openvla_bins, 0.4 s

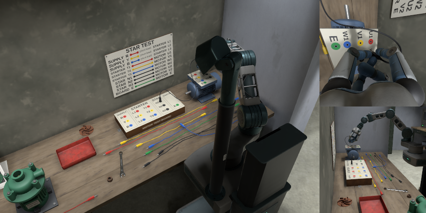R 281 -256 1801, -26 33 91, 27 -88 39, 0, tips 0 -16 157, 24 0 161, 0 -23 99, 3 0 145. Base. Camera 2006, -7 -74 -67

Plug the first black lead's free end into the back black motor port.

134 125 136 126 129 130 0 128 128 128 128 128 128 128 128 128 128 128 128 128 128 128
